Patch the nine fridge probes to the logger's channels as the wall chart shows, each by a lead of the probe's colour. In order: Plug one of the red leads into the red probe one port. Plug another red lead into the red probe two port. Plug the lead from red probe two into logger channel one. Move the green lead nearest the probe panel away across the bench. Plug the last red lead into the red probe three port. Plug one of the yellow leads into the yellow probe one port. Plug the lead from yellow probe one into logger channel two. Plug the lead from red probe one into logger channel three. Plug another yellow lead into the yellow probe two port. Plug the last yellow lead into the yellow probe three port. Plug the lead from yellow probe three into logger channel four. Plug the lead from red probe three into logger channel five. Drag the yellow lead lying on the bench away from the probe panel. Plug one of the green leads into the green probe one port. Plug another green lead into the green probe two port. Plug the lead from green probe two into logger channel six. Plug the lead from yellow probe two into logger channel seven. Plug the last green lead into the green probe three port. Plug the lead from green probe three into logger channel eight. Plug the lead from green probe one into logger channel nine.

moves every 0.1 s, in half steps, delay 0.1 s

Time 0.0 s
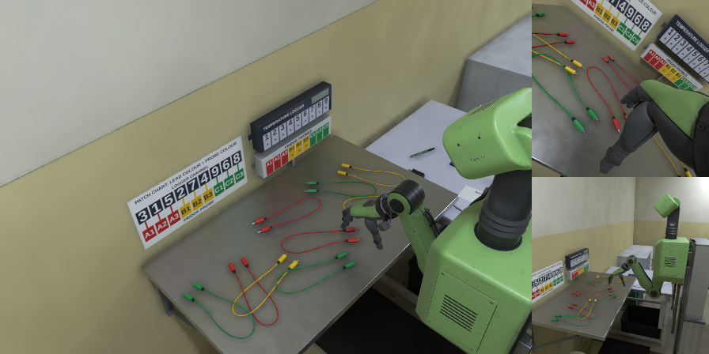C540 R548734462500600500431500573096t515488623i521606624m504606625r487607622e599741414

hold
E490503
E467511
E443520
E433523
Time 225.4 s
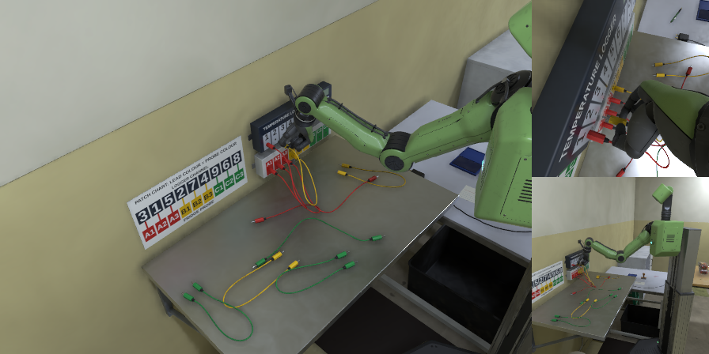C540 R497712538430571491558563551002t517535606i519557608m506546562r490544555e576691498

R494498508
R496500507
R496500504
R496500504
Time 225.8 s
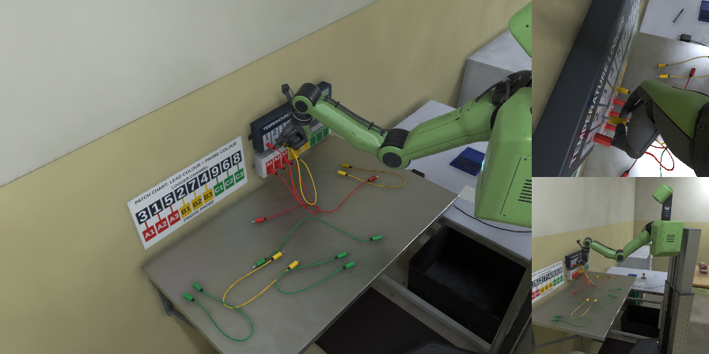C540 R496712539430571491558563551002t517535606i519557608m506546562r490544555e575690499

hold
hold
hold
R497496503
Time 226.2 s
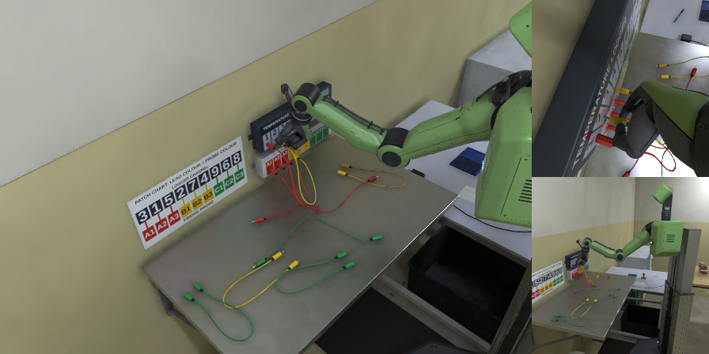C540 R495712540430571491558563551002t517535606i519557608m506546562r490544555e575690499

R496494504
R493494504t503513493r500500501
R493496504t503515492i503486492
R491498505t503517490i503484490
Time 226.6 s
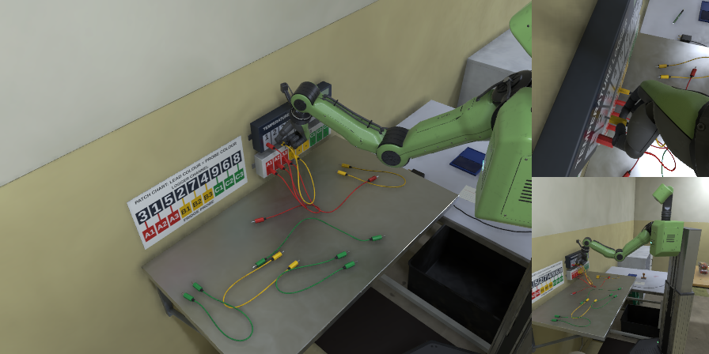C540 R495711540430571491558563551001t517535606i519557608m506546562r490544555e574689500

Rt503519488i504482488
R494500506t503521486i504480486
Rt503523485i505478485
hold
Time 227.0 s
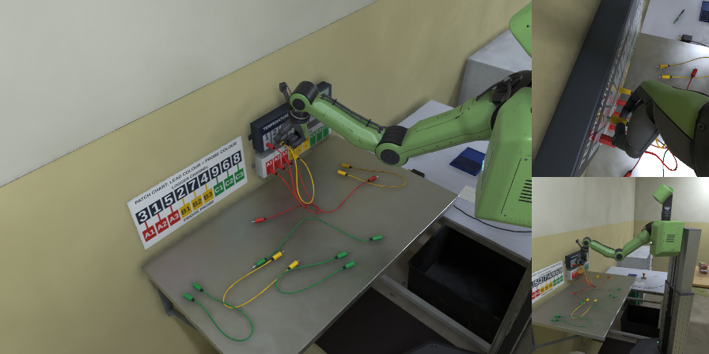C540 R494711541430571491558563551001t518535605i519558608m506546562r490544556e574688500

Ri505478484
hold
R494498503
hold
R491498505
R487498510
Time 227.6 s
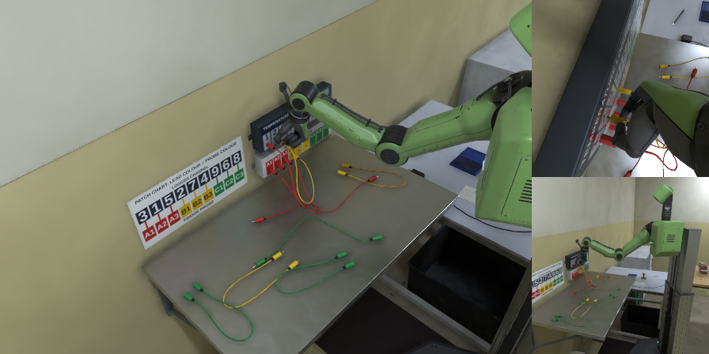C540 R494711541430571491558563551001t517536606i518558608m506546562r490544556e573688500

R486496511
R484496512
R483498514
R483498514
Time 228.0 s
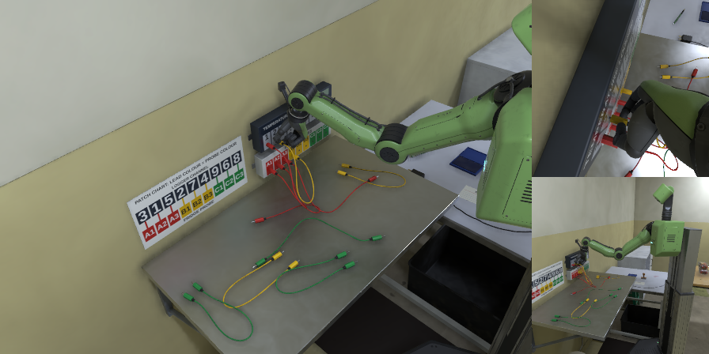C540 R493711542430571491558563551001t517536605i518558608m506546562r490544556e572686500

R486498508
hold
hold
R493498501
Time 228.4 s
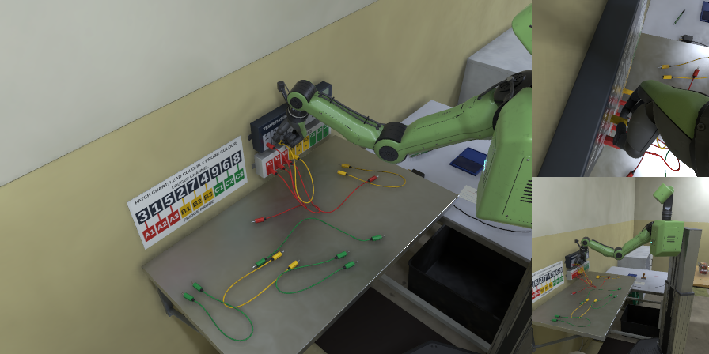C540 R493711542431571491559563551001t516536605i518558608m506546562r490544556e572686501

R500498497
R502498496
R500498494t503517490i504482489
R500498494t500506497i501493497
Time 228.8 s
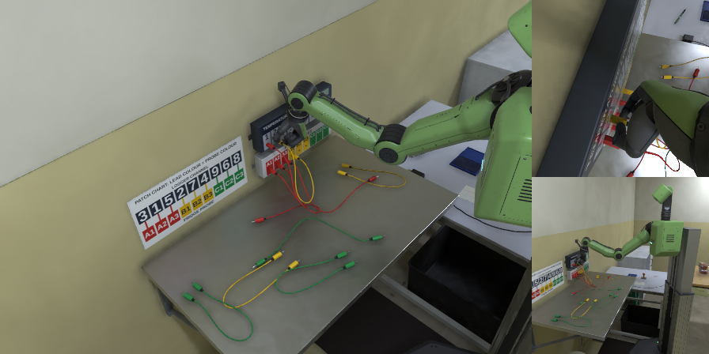C540 R493711542430571491558563551001t518536606i518558608m506546562r490544556e573687500

R502498496500500500500t499499500i500501500
Rt499498500i500502500
Rt499496501i500502499
Rt500496501i500503500
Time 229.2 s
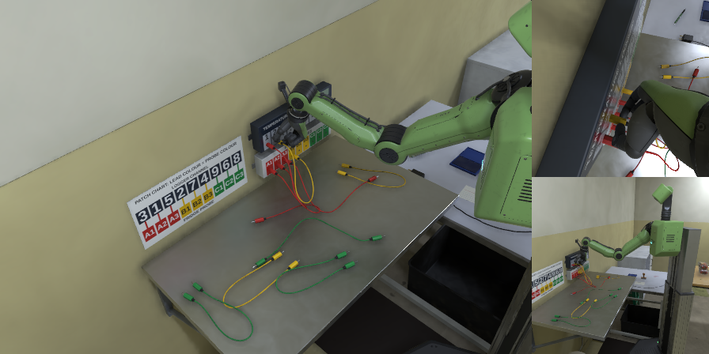C540 R493711541430571491558563551005t517533606i518561609m506546562r490544556e573687500

Rt500496500i499504499m500499505r500498504
Ri499504499m500499506r500497506
Ri500502499m500500506r500497507
Rm500500506r500499506
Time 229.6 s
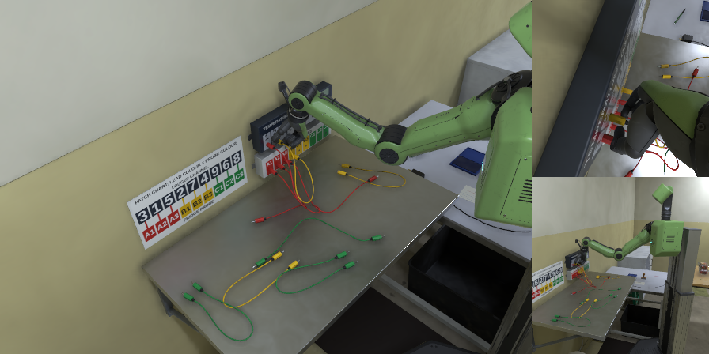C540 R494711541430571491558563551010t517530606i517565608m506545568r490540561e573687500

Ri500499500m500499505
Rm500499504r500500502
Rr500500501
hold
Rm500500501
R503498500
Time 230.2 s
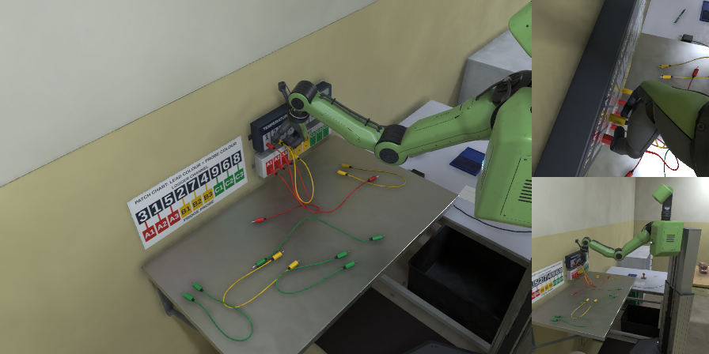C540 R494711541430571491558563551009t517530606i518565608m507544574r490540566e573687500

R513488499
R523480498503500500500
R530478494503500500500
R534480487504500502500
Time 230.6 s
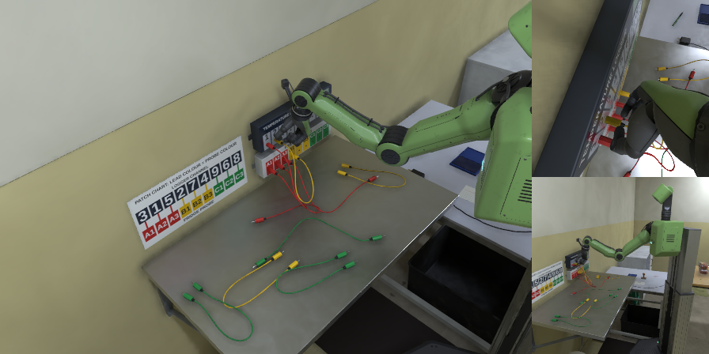C540 R498707541430571493558562552009t517530606i518564608m507544574r490540566e576689500

R546478478506500503500
R559480475508498506500
R570482489515492505500
R575486509524486502500
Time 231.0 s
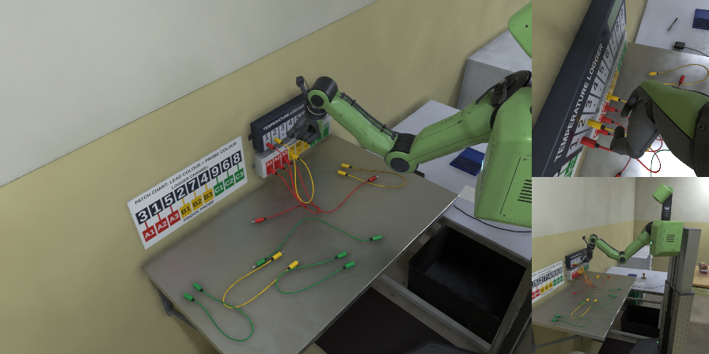C540 R509703537428569497555560558009t517530606i518564608m507544574r490540566e585697500

R562490518524486499500
R541494519517488498500
R518498510509494497500
R504500502
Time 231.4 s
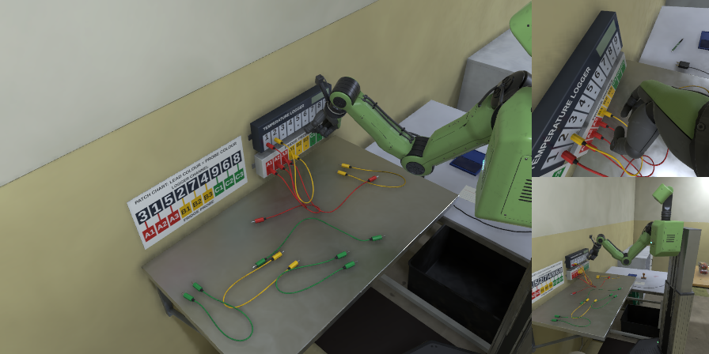C540 R519701541429570500551551569009t517530606i518564608m507544574r490540566e594701503

hold
hold
B500500501
B500500507
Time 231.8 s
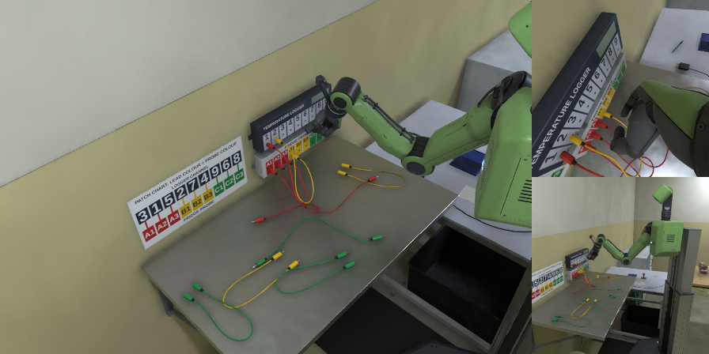C540 R519701541429570500551551569009t517530606i518564608m507544574r490540566e594701503

B500500518
B500500532
B500500544
R496500498 B500500555
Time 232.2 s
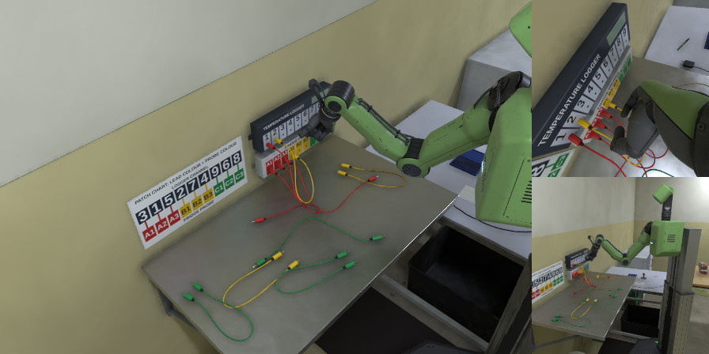C540 R509701531429570494545551573009t517530606i518564608m507544574r490540566e587701500

B500500563
R499500498500498500500 B500500571
B500500575
B500500579
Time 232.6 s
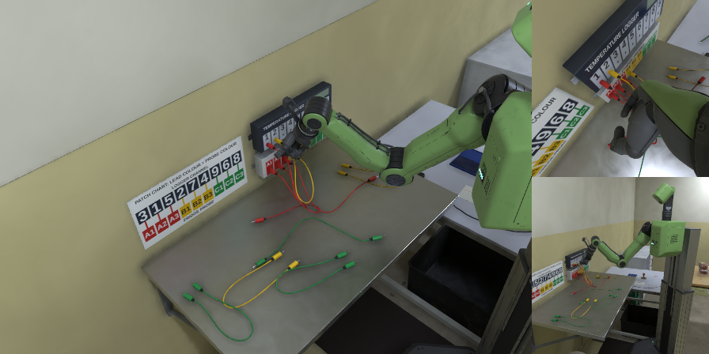C540 R488701505432570480529551581009t517530606i518564608m507544574r490540566e571701490

B500500579
B500500577
B500500573
B500500567
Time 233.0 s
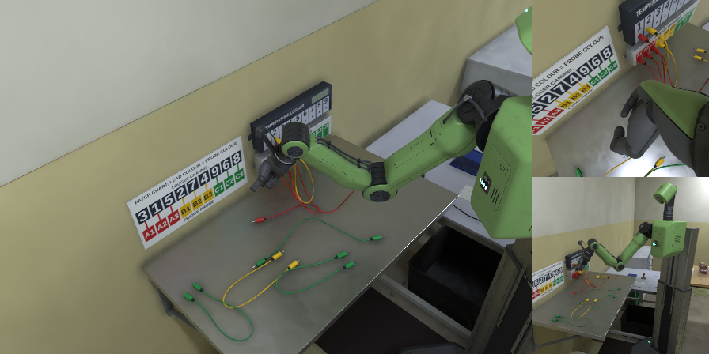C540 R472702471438570465510551585009t517530606i518564608m507544574r490540566e556701475

B500500558
B500500547
B500500536
B500500523
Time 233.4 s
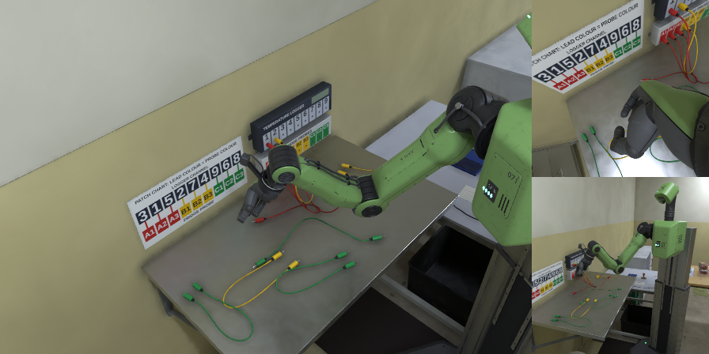C540 R466702447444571456498551586009t517530606i518564608m507544574r490540566e549701464

R502500502 B500500511
R502500504500502500500
hold
R500498500
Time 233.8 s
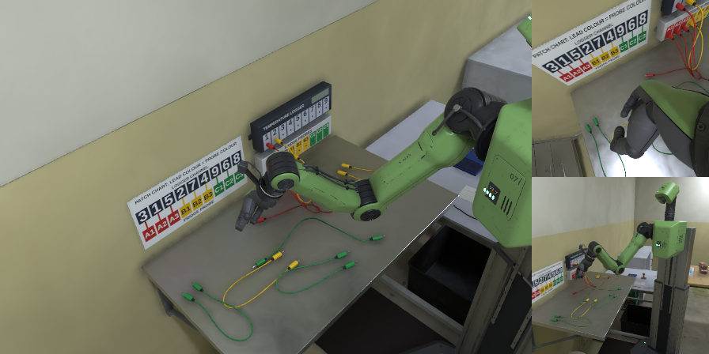C540 R466702445445571456497551586009t517530606i518564608m507544574r490540566e548701462

hold
hold
hold
R503512516508496497500
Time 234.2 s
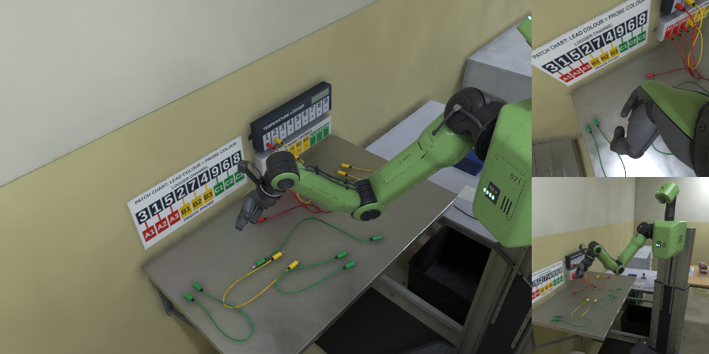C540 R466701445445570456497551586009t517530606i518564608m507544574r490540566e548701462

R507524536515492493500
R513538557523488488500
R518546573529484483500
R524550584532480481500
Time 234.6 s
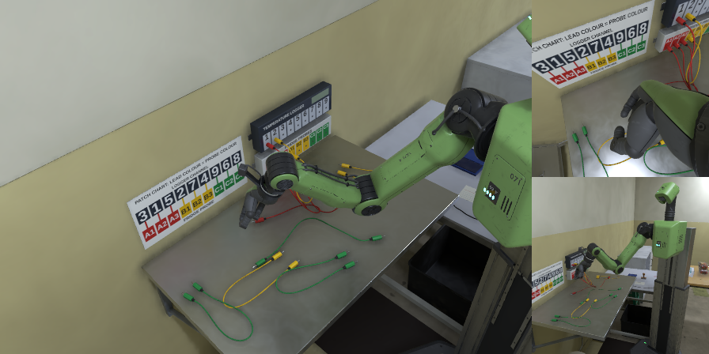C540 R469709456454581463492538592009t517530606i518564608m507544574r490540566e551702470

R528548590534478479500
R530546594534478477500
R533544595534478475500
R533540595534478473500
